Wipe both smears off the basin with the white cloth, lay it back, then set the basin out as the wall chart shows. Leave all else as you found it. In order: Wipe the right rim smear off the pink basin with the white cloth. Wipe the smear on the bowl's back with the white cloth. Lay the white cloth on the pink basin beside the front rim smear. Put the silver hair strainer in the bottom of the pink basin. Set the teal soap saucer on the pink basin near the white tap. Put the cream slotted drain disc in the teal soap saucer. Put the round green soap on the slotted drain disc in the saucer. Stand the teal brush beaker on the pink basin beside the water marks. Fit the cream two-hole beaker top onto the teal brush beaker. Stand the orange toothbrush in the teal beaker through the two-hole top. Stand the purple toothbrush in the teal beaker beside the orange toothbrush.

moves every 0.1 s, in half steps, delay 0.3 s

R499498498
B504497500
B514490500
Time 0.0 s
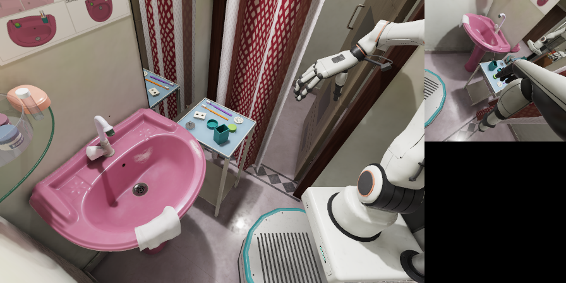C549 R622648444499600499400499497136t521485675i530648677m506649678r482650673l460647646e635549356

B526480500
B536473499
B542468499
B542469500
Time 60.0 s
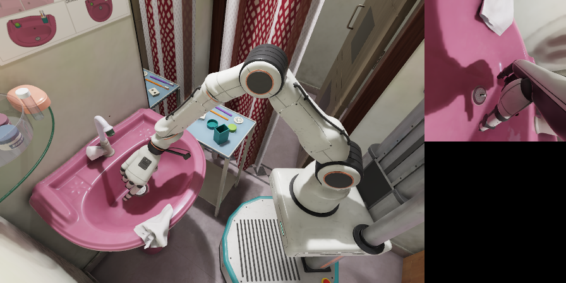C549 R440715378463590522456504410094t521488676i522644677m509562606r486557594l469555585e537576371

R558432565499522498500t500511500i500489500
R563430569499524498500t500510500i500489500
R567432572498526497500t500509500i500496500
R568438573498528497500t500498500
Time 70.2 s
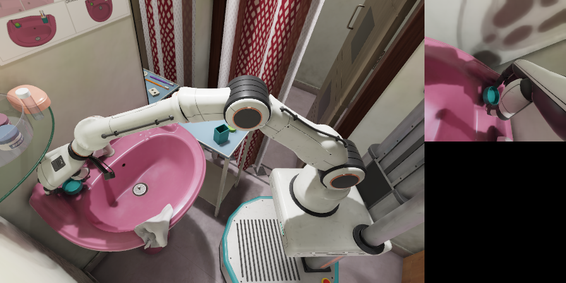C549 R392684354480594528418500443035t520528676i522603678m509564589r486561580l469559572e526585352

R503500498499500498500
R503502498
R503504498499500498500
R503504498499500498500
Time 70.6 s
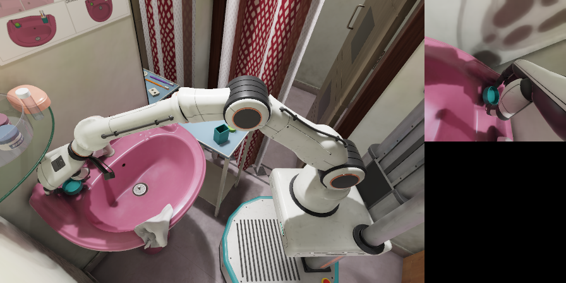C549 R392685354481594528418500443035t521528676i522603678m509564589r486561580l469559572e526586352

R502506499
R502508499
R503510501
R503510501
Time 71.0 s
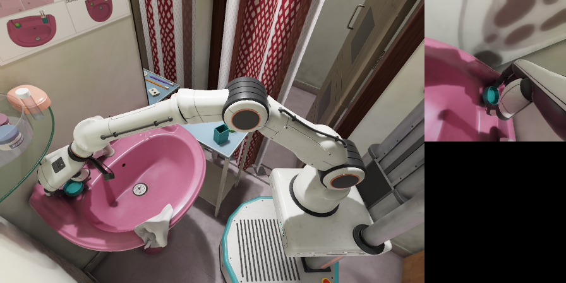C549 R393686353482594528417501444035t521528676i522603678m509564589r486561580l469559572e525586352

R503498501
hold
hold
hold
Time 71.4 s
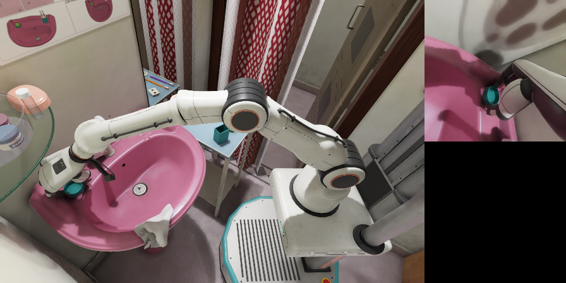C549 R393687353482594528418501443035t521527676i522603678m509564589r486561580l469559572e525587352

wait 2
R501498502t501510499i501491499
Rt500504500i500497500
Rt500499500i500501500
R503498501
Rt500498500i500501500
Rt500498500i500502500
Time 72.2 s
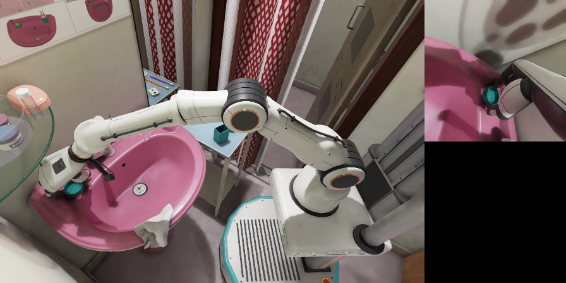C549 R392687353482594528417501444036t521527676i522604678m509564589r486561580l469559572e525587352

Rt500497500i500504500
hold
Rt500499500i500504500
hold
Ri501503500
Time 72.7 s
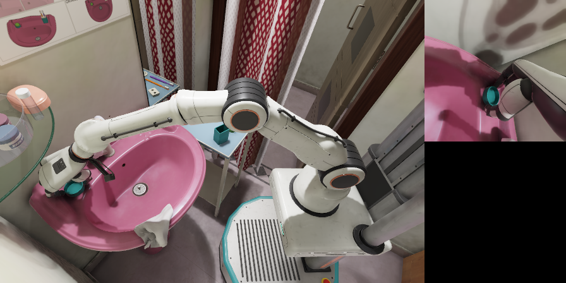C549 R393687353482594528417501444041t521523676i522606678m509564589r486561580l469559572e525587352

Rr501500500l499500500
hold
Ri500504500
Rr499500500l501500500
R502496499
R504476495
R504452491
R505434490m500500501r500500501l501500501
R508438493i499499500m500499507r500498506l500500504
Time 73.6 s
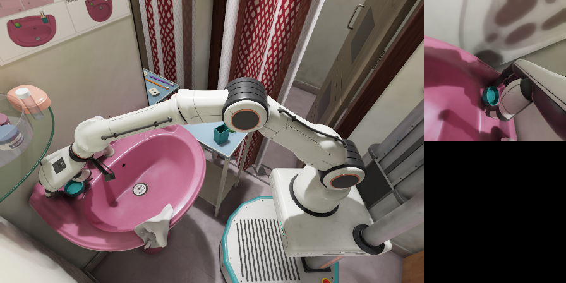C549 R393687353482595527417501444042t521523676i522608678m509564589r486560580l468559572e525587352

R505458497m500497511r500498505l501497507
R502484499501500497500m500498511r500496506l502495506
Rm500499508r500499507l501498506
Rr500500506l501500505
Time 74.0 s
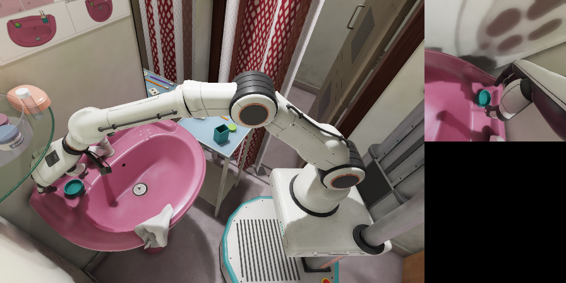C549 R394674351482594528418501443043t521523676i521610678m509563594r486559584l468559575e528582351

Rr500500503
Rt500497501i500505501r500500501
Rt500486502i500517502r500500501
Rt500477502i500524501m500500501
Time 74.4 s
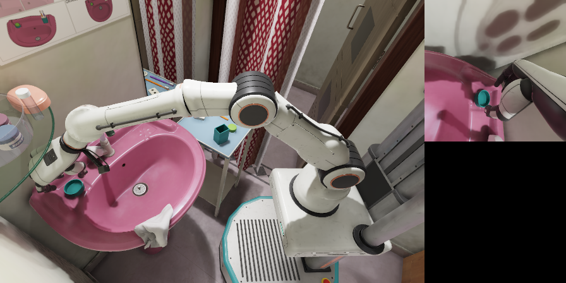C549 R393674351483595528418502443042t521523676i521610678m509561604r486557592l470556583e528582351

Rt501474499i501530497r500500501l500500501
Rt501477497r500500501
Ri500511498
Rt500493498
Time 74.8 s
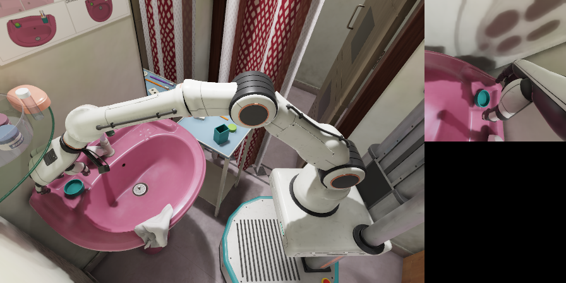C549 R393674351483595528418502443073t521503679i521632679m509561605r486557593l470556584e528582351

hold
R504498502t499506501i500498501
R521496508t499512502i500494502
R543494516t500516501i500489501
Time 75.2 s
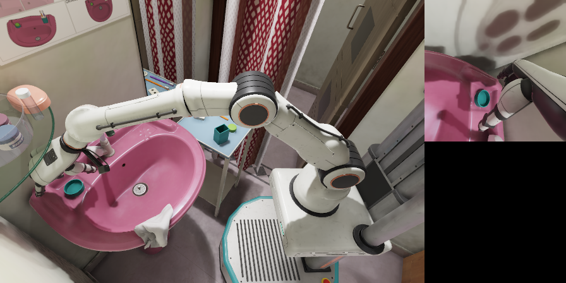C549 R394674351483595528418502443099t522485675i521648676m509561605r486557593l470556585e528582351

R564490524499502498500t500512500i500489501
R580490531t500510500i500490500
R596488538500502496500t500511500i500489500
R609488544500504496500t500513500i500489500
